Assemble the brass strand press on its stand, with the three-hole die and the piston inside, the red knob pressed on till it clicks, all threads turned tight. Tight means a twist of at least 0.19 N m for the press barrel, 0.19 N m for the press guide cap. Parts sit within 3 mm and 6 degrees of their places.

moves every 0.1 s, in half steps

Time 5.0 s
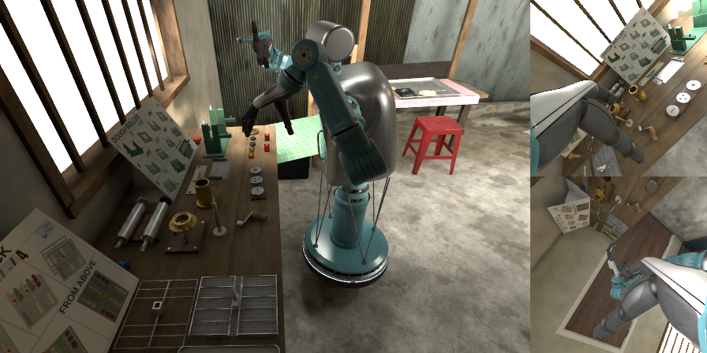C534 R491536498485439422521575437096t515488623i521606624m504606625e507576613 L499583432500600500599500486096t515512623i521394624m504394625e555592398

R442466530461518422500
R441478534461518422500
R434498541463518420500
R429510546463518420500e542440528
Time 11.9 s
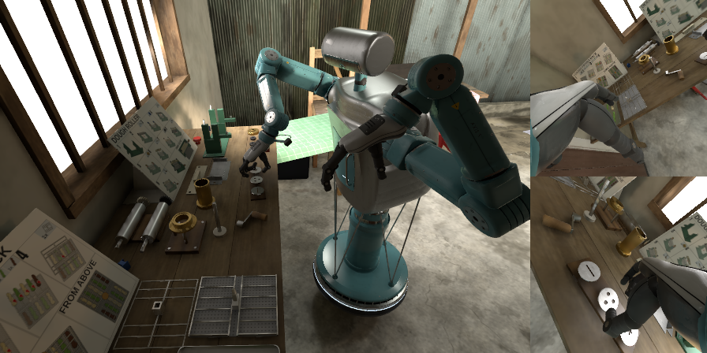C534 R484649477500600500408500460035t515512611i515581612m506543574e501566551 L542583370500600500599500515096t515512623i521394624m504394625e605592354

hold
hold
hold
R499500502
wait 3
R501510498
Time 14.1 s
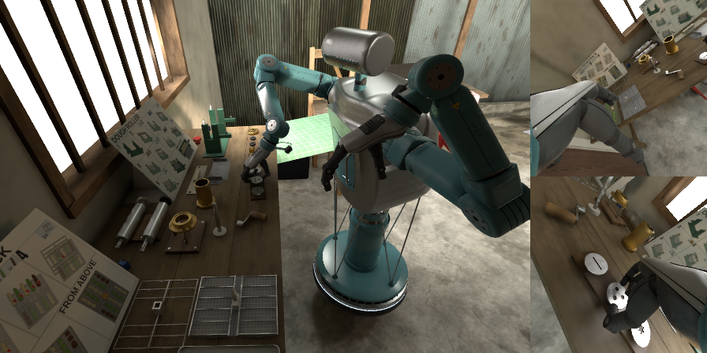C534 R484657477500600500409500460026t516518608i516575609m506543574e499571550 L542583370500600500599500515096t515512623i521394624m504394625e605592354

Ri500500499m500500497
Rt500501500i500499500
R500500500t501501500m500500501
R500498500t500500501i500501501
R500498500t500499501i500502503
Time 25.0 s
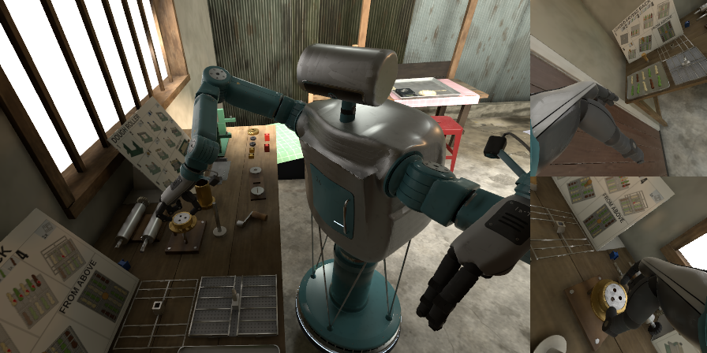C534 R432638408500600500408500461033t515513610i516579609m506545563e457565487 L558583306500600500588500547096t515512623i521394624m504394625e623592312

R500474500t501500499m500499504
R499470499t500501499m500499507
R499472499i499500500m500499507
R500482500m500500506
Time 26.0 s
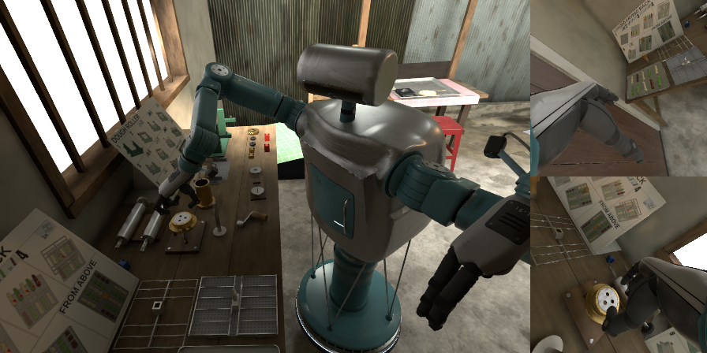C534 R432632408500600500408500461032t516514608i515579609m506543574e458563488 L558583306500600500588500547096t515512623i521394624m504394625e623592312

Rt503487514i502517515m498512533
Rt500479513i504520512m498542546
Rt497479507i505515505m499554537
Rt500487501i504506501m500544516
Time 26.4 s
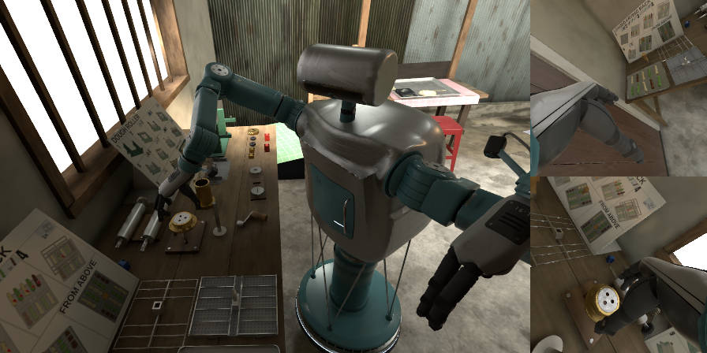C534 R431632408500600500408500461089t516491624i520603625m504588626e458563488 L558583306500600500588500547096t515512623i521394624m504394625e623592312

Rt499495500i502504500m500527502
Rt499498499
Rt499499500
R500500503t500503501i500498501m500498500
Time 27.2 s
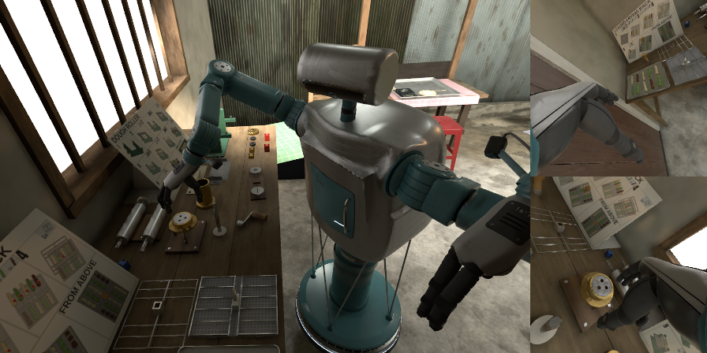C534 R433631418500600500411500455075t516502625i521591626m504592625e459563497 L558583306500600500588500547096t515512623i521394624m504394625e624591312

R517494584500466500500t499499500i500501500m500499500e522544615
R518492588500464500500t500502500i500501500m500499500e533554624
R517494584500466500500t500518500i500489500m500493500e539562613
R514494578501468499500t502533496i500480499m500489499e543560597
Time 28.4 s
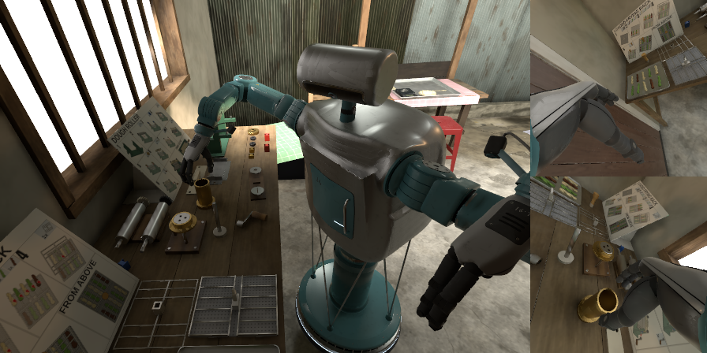C534 R439629449500600500436500423071t515504624i521590626m504590625e476585537 L558583306500600500588500547096t515512623i521394624m504394625e624592312

R497512500t500507500i500496500m500495500
R497524500
R499532499t500507500i500496500m500495500
R499532499501500501500t500506500i500496500m500495500
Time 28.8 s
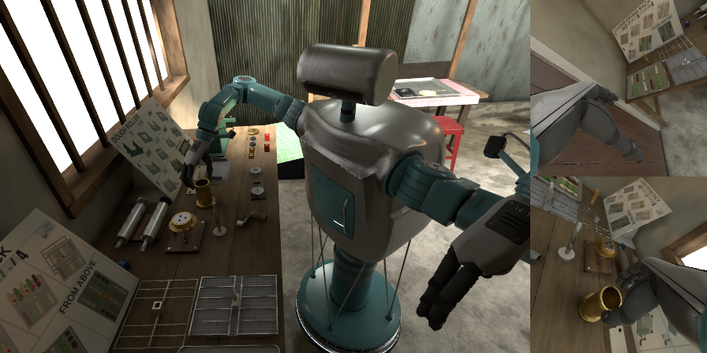C534 R439634449500600500436500423059t515511624i521586626m504584625e475586537 L558583306500600500588500547096t515512623i521394624m504394625e624592312

R499532499i500496500m500495500
R500532500t500504500i500496500m500495500
R501530499t500504500i500495500m500495500
R500522500t500499500i500495500m500495500
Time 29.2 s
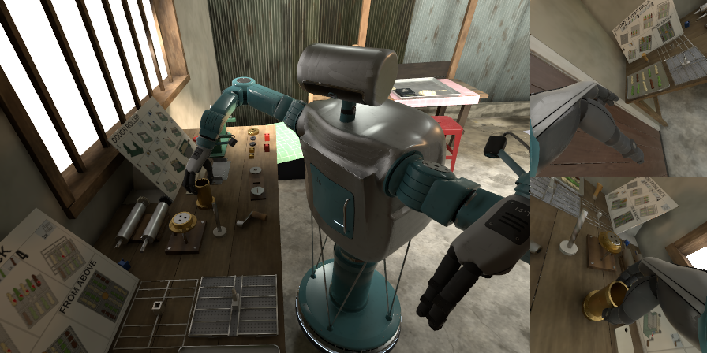C534 R439640449500600501436501423049t515515624i521580626m504578625e475587537 L558583306500600500588500547096t515512623i521394624m504394625e624592312

R500512500i500495500m500495500
Ri500495500m500495500
R500502500i500495500m500498500
Rt500507500i500496499
Rt501520498i500489498m500495499
Rt502531494i500482496m500490497
Rt503532492i500479495m500489497
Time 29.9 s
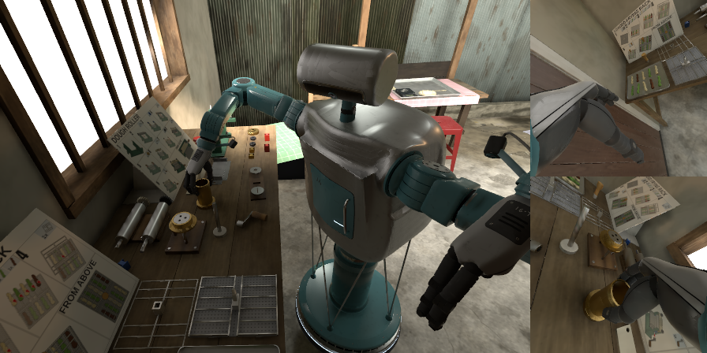C534 R439641449500600501436500423043t515517624i521575625m504574625e475588537 L558583306500600500588500547096t515512623i521394624m504394625e624592312

Rt503533491i499477494m500486496
Ri499477494
Rm501487496
hold
Rt502526494i498482496m501490497
Rt502523495i498483497
hold
R501502499m501491498
hold
Rt502526494i499482495m501490497
Rt503529493i499480495m500489497
Rt503532491i499478494m500488496
R503490500t503534490i499478494
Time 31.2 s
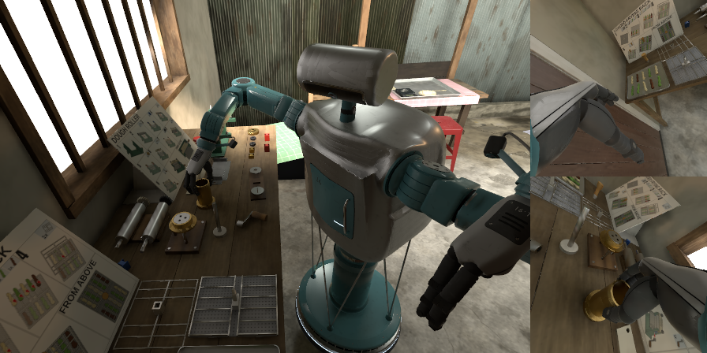C534 R439641448500600501436500423043t515516624i521574625m503573625e475588537 L558583306500600500588500547096t515512623i521394624m504394625e624592312

R501470499m501488496
R497446491499484501500
R496434484500456500500
R495432474500432500500
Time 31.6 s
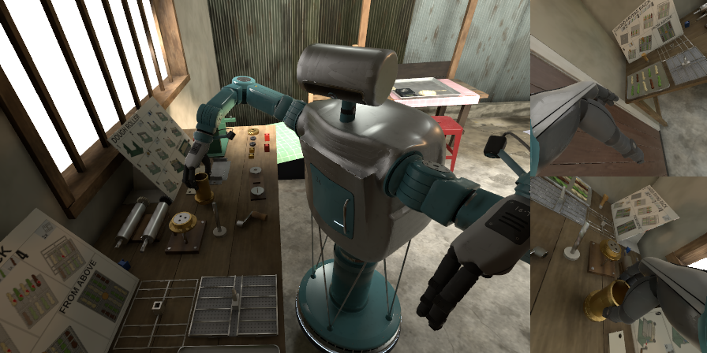C534 R439633447500600501448501415042t515516624i521575626m504573625e474585536 L558583306500600500588500547096t515512623i521394624m504394625e624592312

R491434462500422500500
R490440449500418500500
R490450440500418500500e448458420
R487460435499418499500e445466405
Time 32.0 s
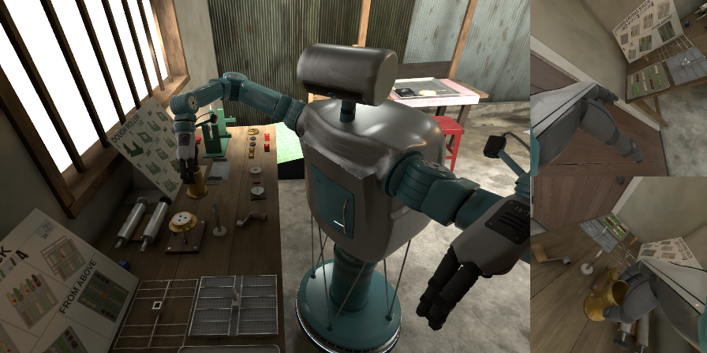C534 R437621437500600501504501400042t515516624i521575626m504573625e466578524 L558583306500600500588500547096t515512623i521394624m504394625e624592312

R487466432499418499500e443480388
R487472429500418500500e449488377
R486474428500420500500e459490362
R487478429499422501500e471492354
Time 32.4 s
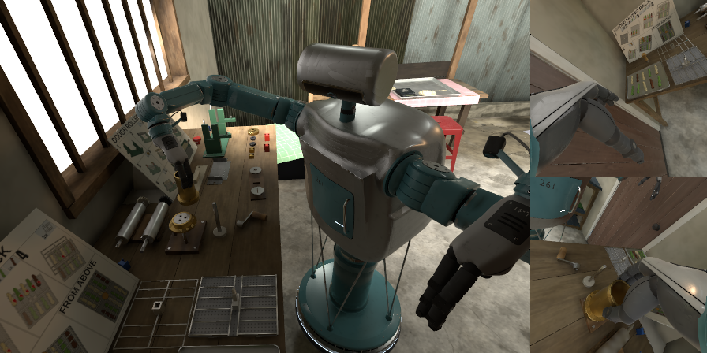C534 R434615422500600501560500420042t515516624i521575626m504573625e455575498 L558583306500600500588500547096t515512623i521394624m504394625e624592312

R487484435499428501500
R490494443501436501500
R491508453501446501500
R492518469501460501500
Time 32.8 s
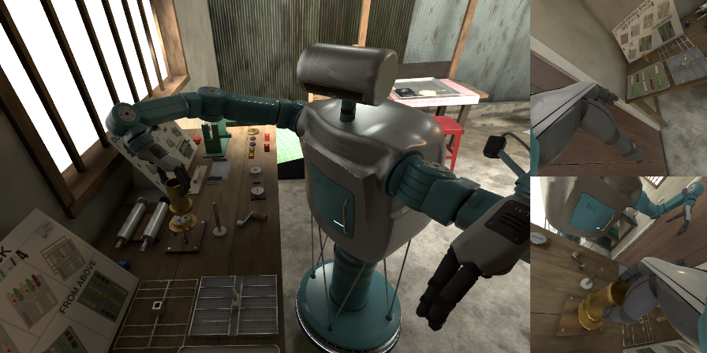C534 R432614410500600500590500457042t515516624i521575626m504573625e454576468 L558583306500600500588500547096t515512623i521394624m504394625e624592312

R495524486501474501500
R497520494500488503500
R499508499500496503500
hold
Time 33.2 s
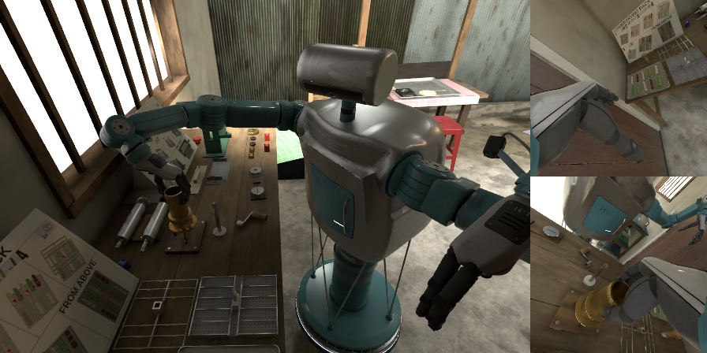C534 R432618408500600500595500469042t515516624i521575626m504573625e455579461 L558583306500600500588500547096t515512623i521394624m504394625e624592312

hold
hold
R500502503497500497500
R500506503494500497500
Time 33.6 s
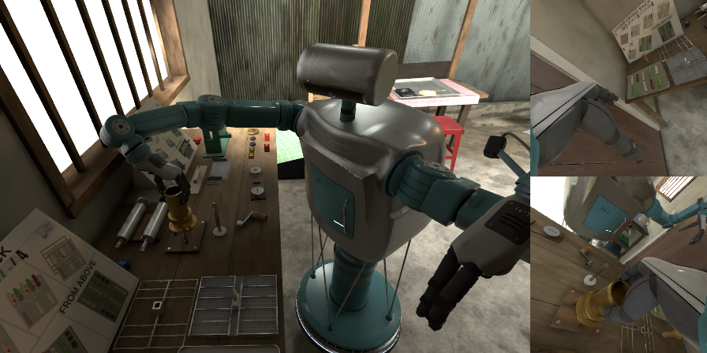C534 R432618408500600500595500469042t515516624i521575626m504573625e455579461 L558583306500600500588500547096t515512623i521394624m504394625e624592312

R501508501
R501508501
R501506501
R500508500500506500500
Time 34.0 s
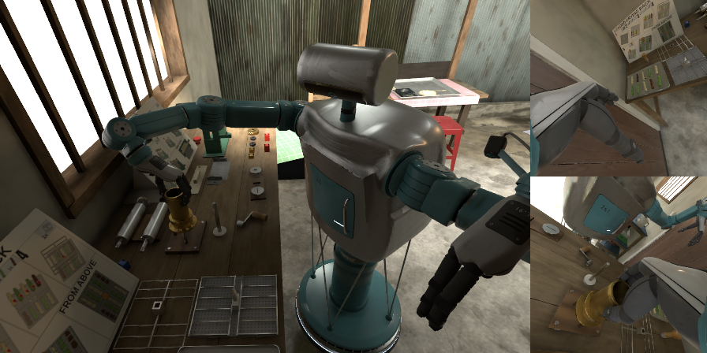C534 R432620408501600498595499469042t514516624i521575625m504573625e454580463 L558583306500600500588500547096t515512623i521394624m504394625e624592312

R499508501501530499500e493496542
R499506501501560499500e488490580
R500500500499588499500
R500498500497602500500e500480624
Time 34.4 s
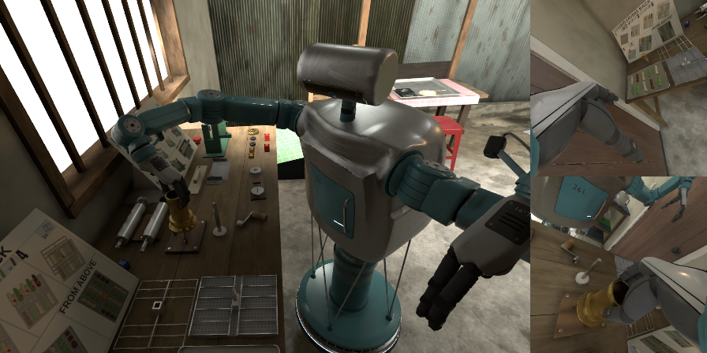C534 R432621408500600499576499435042t514517624i521575626m504574625e452579477 L558583306500600500588500547096t515512623i521394624m504394625e624591312

R501498501497584500500
R501498501497558500500
R500498500499542499500t505533491m501487496
R500498500499540499500e509482533
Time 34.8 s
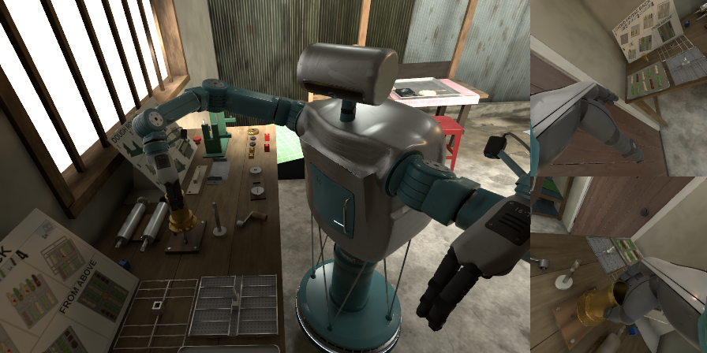C534 R432621408499600498537499407042t514517624i521575626m504574625e454575492 L558583306500600500588500547096t515512623i521394624m504394625e624591312

R500498500499540499500
R501498501499542499500
R501498501500558500500e519464529
R501498501499576501500
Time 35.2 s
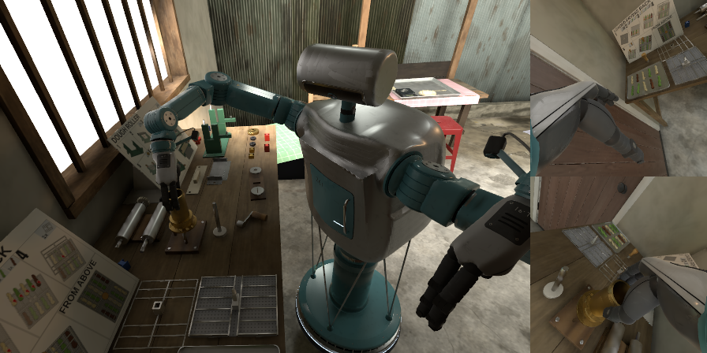C534 R432621407499600499504499400042t514517624i521575626m504574625e456570498 L558583306500600500588500547096t515512623i521394624m504394625e623592312

R501498501499582501500e537422506
R501498501500580500500
R501500501500578500500e535430472
R501500501500578500500e518462472
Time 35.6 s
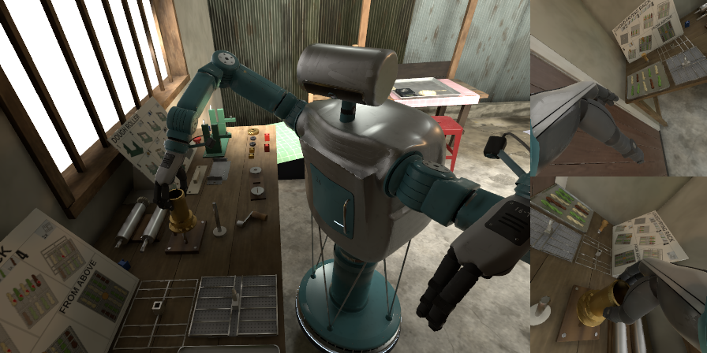C534 R431621407498600500454499411042t514517624i521575626m504574626e464555496 L558583306500600500588500547096t515512623i521394624m504394625e624592312

R501500501500584500500e499492470
R501500501500590503500e484514460
R501500501500600503500
R501500501500610500500
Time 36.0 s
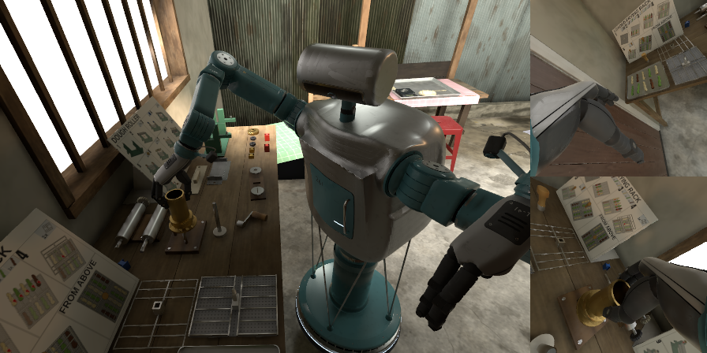C534 R431621408498600501407499464042t515517624i521575626m504574626e463554487 L558583306500600500588500547096t515512623i521394624m504394625e624592312

R500500500501616501500
R500500500501618501500
R500498500501618501500
R501498501501618501500e504536400
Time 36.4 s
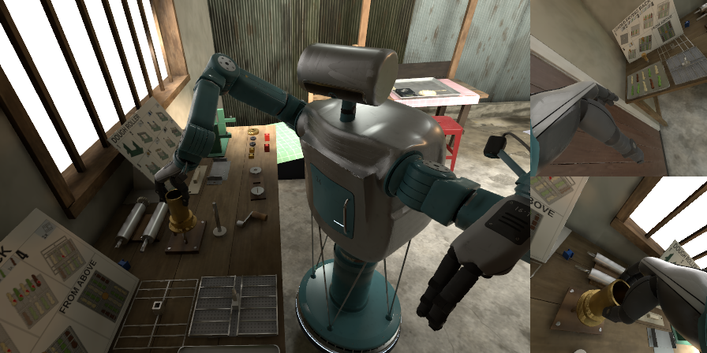C534 R431621408500600501411499546042t515517624i521575626m504573625e465553465 L558583306500600500588500547096t515512623i521394624m504394625e624592312

R501500501501618501500
R501500501501616501500
R501500501503606500500
R501500501503590500500e516542432
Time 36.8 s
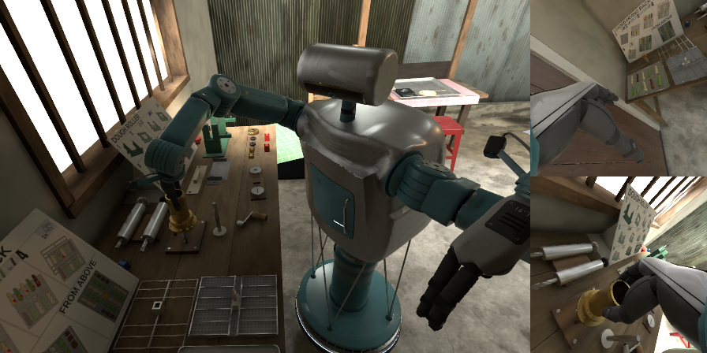C534 R431621408501600502474499597042t516517624i521575626m504573625e466564448 L558583306500600500588500547096t515512623i521394624m504394625e624592312

R500500500501558501500e519520454
R500498500501524501500
R500498500500506500500
hold
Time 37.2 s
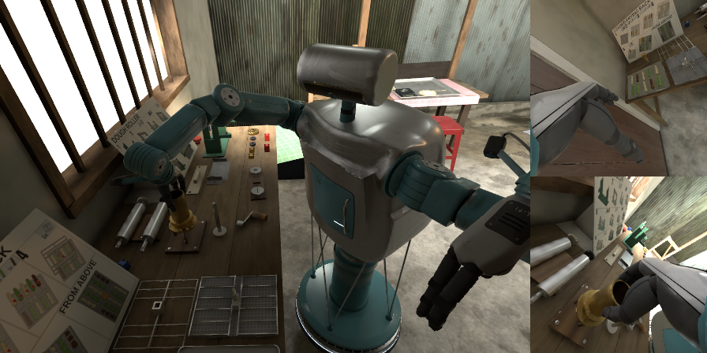C534 R431621408502600502501498600042t516517624i521575625m504573625e468567442 L558583306500600500588500547096t515512623i521394624m504394625e624592312

R500502500t503530492i498479495m501489497
Rt501514498i499490499m501495499
R500500500500498500500t500499500i501500500m500501500
R500502500501496499500i501501500
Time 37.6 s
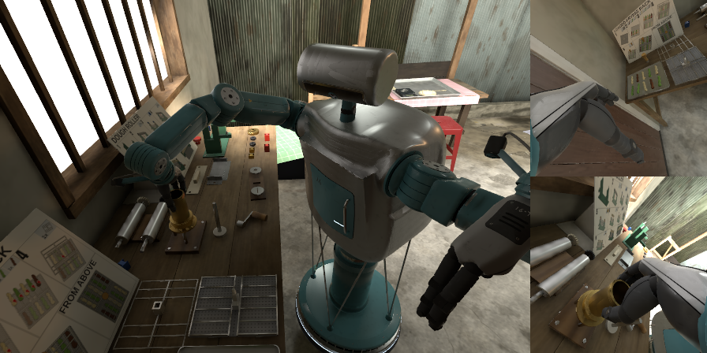C534 R431621408502600501500499600046t516515624i522576626m504575626e468567442 L558583306500600500588500547096t515512623i521394624m504394625e624592312

R500502500500496500500t500499500i500501500m500501500
R500502500500478500500t500499500i500502500m500502500
R500500500500452500500t500497500i500503500m500504500
R500498500497424500500t499494499i500507499m500508499e502446545
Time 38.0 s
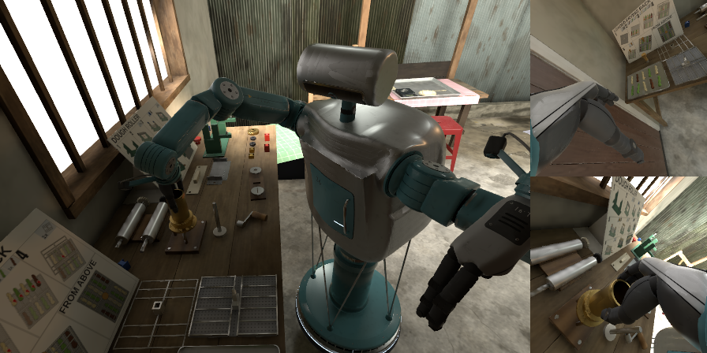C534 R431622408501600502476499597051t516512624i522579626m504578626e468564445 L558583306500600500588500547096t515512623i521394624m504394625e624592312

R500498500497402500500t499496500i500504500m500506500e494446572
R500498500497388500500t499499500m500503500
R500498497496384501500t500501500
R501498499497384500500t500502500
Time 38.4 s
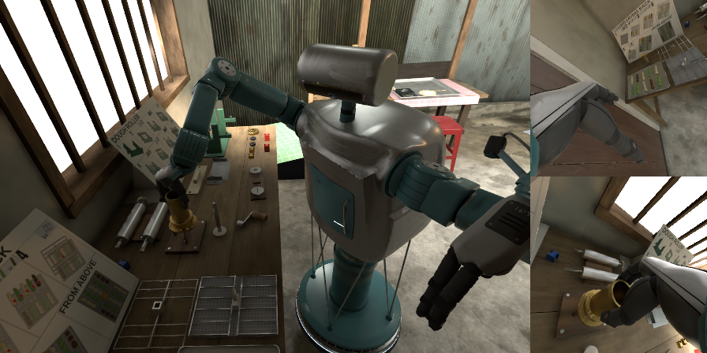C534 R431622408500600500418500558058t515510624i522583626m504583626e465554462 L558583306500600500588500547096t515512623i521394624m504394625e623592312

R503500500500386500500
R503500500500386500500e482508611
R501502501499384499500
R501500501499386499500e486532602
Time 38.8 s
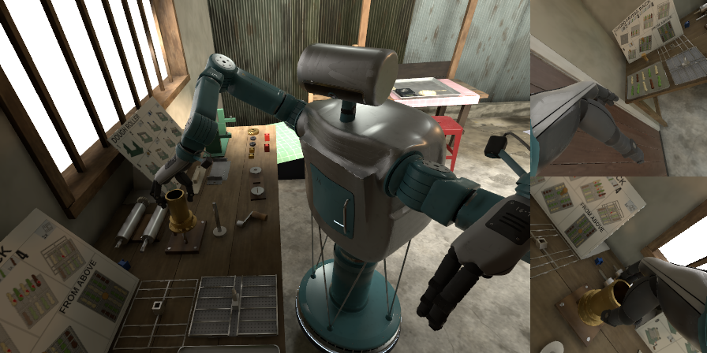C534 R432621407500600500406500466057t515511624i522583626m504583626e461556485 L558583306500600500588500547096t515512623i521394624m504394625e624592312

R500502503499392499500
R500502503499398499500
R499502501500406497500
R497502500501410499500e480564525
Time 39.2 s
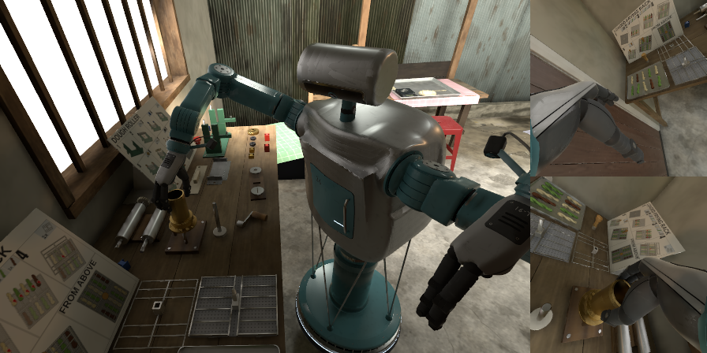C534 R432621408500600501453500412056t515511624i522583626m504583626e459566499 L558583306500600500588500547096t515512623i521394624m504394625e624592312

R497502500500410500500e474572508
R498502504499408499500
R497502503501404499500
R500500500500396500500
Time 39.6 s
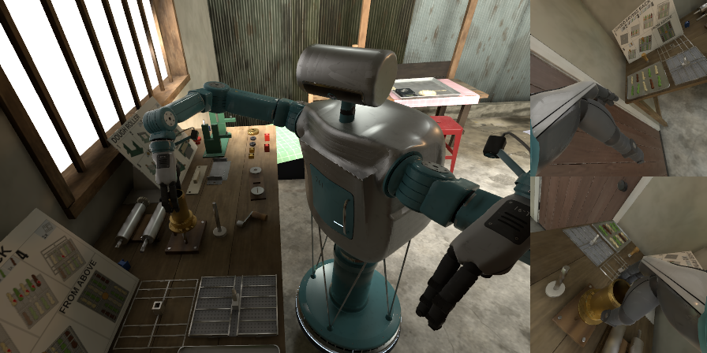C534 R431621408500600501519501402056t515511624i522583626m504583626e454579497 L558583306500600500588500547096t515512623i521394624m504394625e623592312

R501502499500390500500
R500502500500386500500e488516387
R500502500500388500500
R501500499501400501500
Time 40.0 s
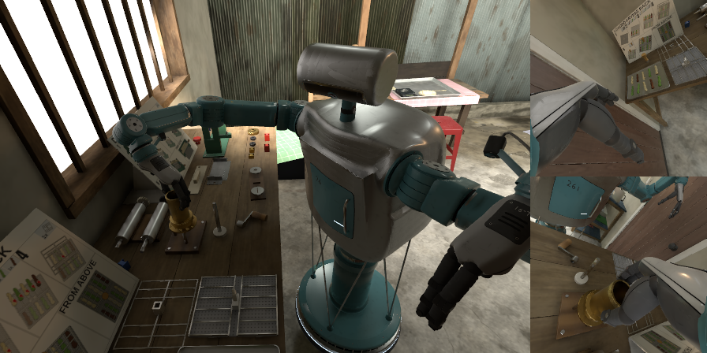C534 R431621408500600499579499438056t515511624i522583626m504583626e451584476 L558583306500600500588500547096t515512623i521394624m504394625e624591312

R501502499503424500500
R500500500503460500500
hold
hold
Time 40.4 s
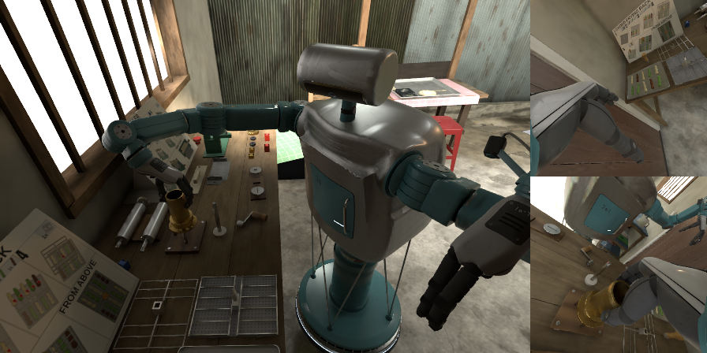C534 R432621408501600499595498469056t515511624i522583626m504583626e454584462 L558583306500600500588500547096t515512623i521394624m504394625e624592312

hold
hold
R499500499t500502500i500499499m500498499
R497500500501502501500t500507500i500493499m500492499
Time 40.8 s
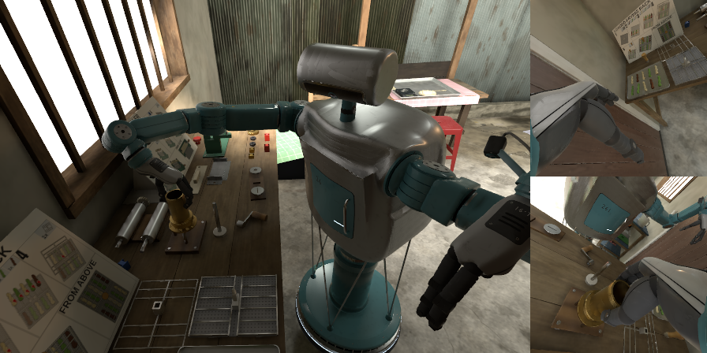C534 R432621408501600500595499469054t515512624i521581625m504581625e454584462 L558583306500600500588500547096t515512623i521394624m504394625e624592312

Rt500512500i500488500m500488500
R499500499501508501500t500504500i500495500m500496500
R500502500501530501500t500505500m500501500e491496542
R499502501499556501500t501513498i499494499m501499499
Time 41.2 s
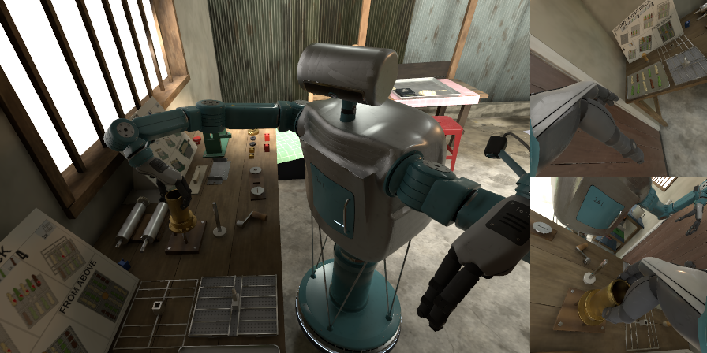C534 R431622408499600501589501455046t515516625i522577625m504577625e453584465 L558583306500600500588500547096t515512623i521394624m504394625e624591312

R499502501499584501500t502520496i499489498m501496498
R500502500500606500500i499488498m500495499e496494626
R501500499497616500500t502519496i499485497m500492498
R501500499497616500500e516472604
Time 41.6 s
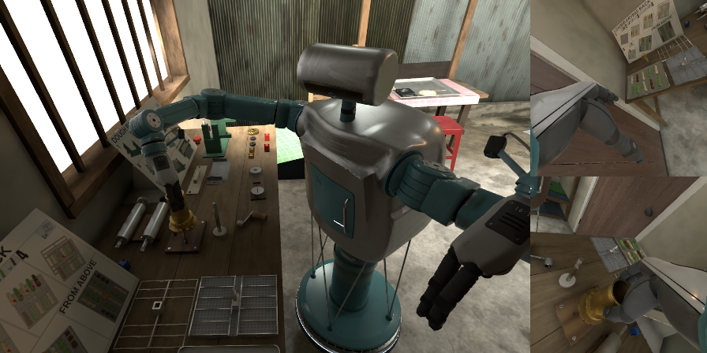C534 R431622408499600501533502406043t515518624i522577625m504576625e452582489 L558583306500600500588500547096t515512623i521394624m504394625e624592312

R501500499497608500500m500493499
R499500499497598500500e524446549 Le501500501
R499500499497592500500
R500500500497592500500
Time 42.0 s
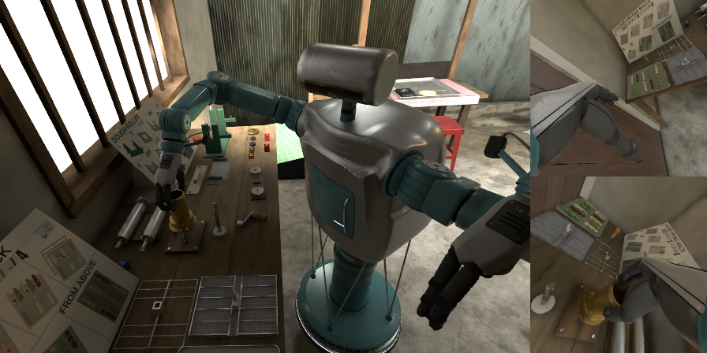C534 R431622408499600501464501407043t515518624i522576625m504575625e456572500 L558583306500600500588500547096t515512623i521394624m504394625e624591312

R500500497499592499500
R499500499500594500500
R499500499500598500500
R499500499499606501500
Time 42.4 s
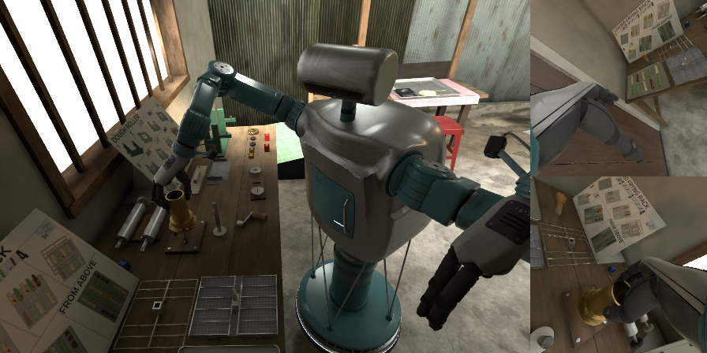C534 R431622408500600501412501452043t515517624i522576625m504575625e459562494 L558583306500600500588500547096t515512623i521394624m504394625e624591312

R499500499499614501500e511462404
R499500499500616500500
R497500500501618501500e517484387
R497500500501618501500t503521496
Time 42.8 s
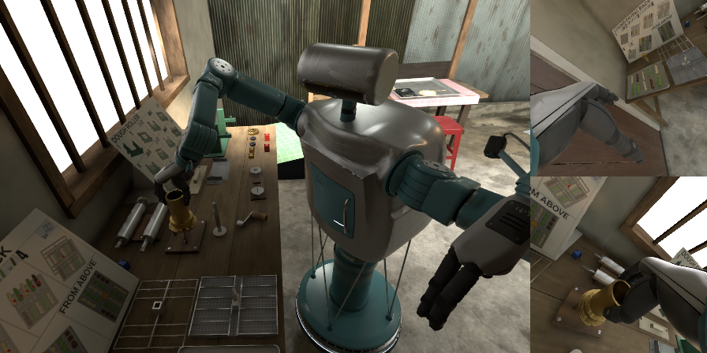C534 R431622408500600500406500534043t514517624i522575625m504575625e461557473 L558583306500600500588500547096t515512623i521394624m504394625e624591312

R497500500501618501500
R497500500500618500500e515528403
R499500501500618500500
R500500500500608500500
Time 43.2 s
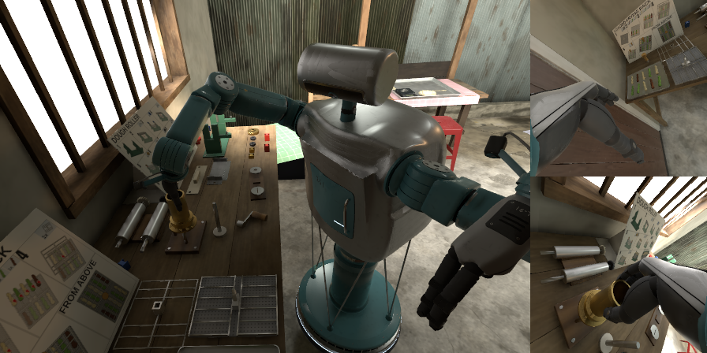C534 R431622408500600500463500593043t514517624i522575625m503575625e464562453 L558583306500600500588500547096t515512623i521394624m504394625e624591312

R500502500500594500500e516540435
R500500500500566500500
R500500500500530500500t506521496i499488498e509508475
hold
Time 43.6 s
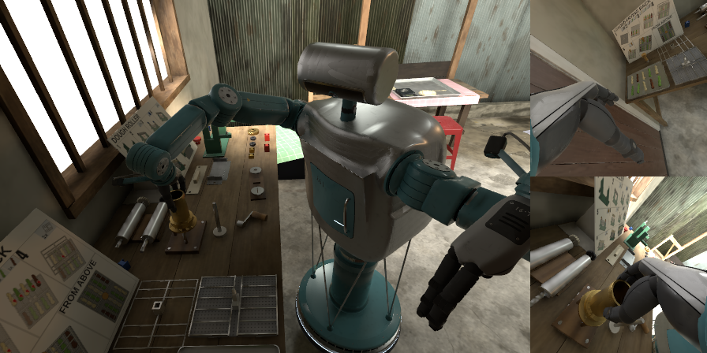C534 R431622408499600500501500600043t514517624i522576625m503575625e467568444 L558583306500600500588500547096t515512623i521394624m504394625e624591312

hold
R500500500500500500500
hold
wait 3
Rt502512498i499493499m501497499
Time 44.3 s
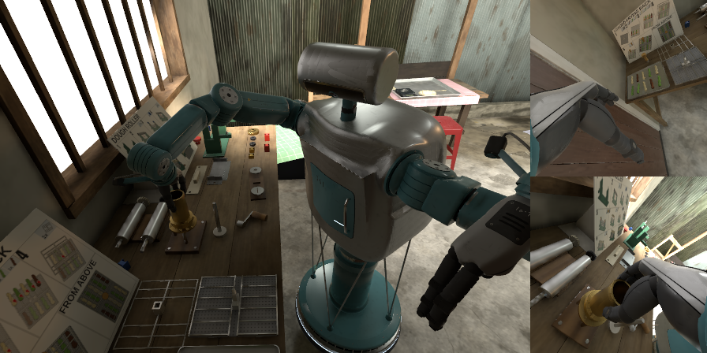C534 R431622408498600501501499600043t515517624i521576625m503575625e467567443 L558583306500600500588500547096t515512623i521394624m504394625e624591312

R499500501500498497500t500501500i500499500m500499500
R499500501500496497500t500499500i500501500m500501500
R500500500499492499500t500499500i500502500m500502500
R500502497499470499500t501499500i500503500m500503500
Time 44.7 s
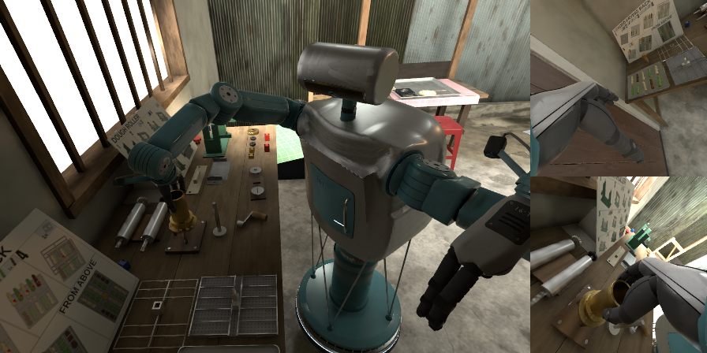C534 R431622408499600501498499600047t515514624i521577625m503577625e467567444 L558583306500600500588500547096t515512623i521394624m504394625e624591312

R499502499500444497500t501498500i500503500m500503500
R500500500500414497500t500496500i500504500m500505500
R501498499500394500500t500497500e496446571
R503498500500384500500m501502500
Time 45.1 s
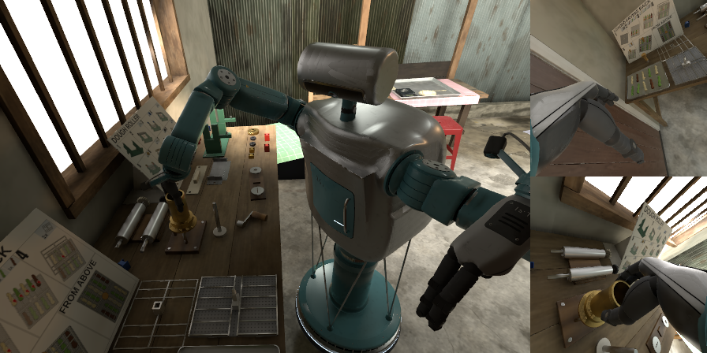C534 R431622408499600501435499576056t515511624i521582625m503582625e466558454 L558583306500600500588500547096t515512623i521394624m504394625e624591312

R503500500501382499500e489464596
R503502500500382497500
R503500500499382499500e483496610
R503500500499382499500
